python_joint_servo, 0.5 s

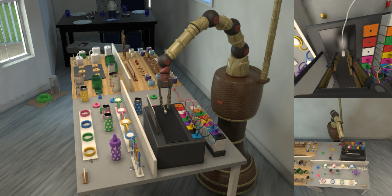R joints 5 33 25 67 14 50 -69, 762 -9 213, 12 17 -98, -83 56 0, 28. Torso joints 287. Base. Camera 1840 1162 1102, -55 -69 -47, -78 63 -1
arm.servo_j([0.082, 0.573, 0.429, 1.177, 0.239, 0.868, -1.200])
arm.gripper.move(0.028)
torso.move(0.287)
base.move(0.000, 0.000, 0.000)

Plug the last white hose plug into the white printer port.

arm.servo_j([0.089, 0.572, 0.436, 1.183, 0.242, 0.860, -1.219])
